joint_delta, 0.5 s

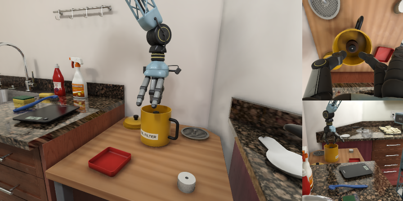R joints 37 63 -17 84 22 38 137, 554 -562 197, -4 0 -100, -93 36 3, 35, tips 0 -30 176, 30 122 160, 0 28 178, -30 124 157. Torso joints 789. Camera -112 -523 368, 97 -2 -25, -2 -100 3

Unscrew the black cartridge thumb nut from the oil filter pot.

R504512502489502506499501t500500500i500504496m500499500r500499501
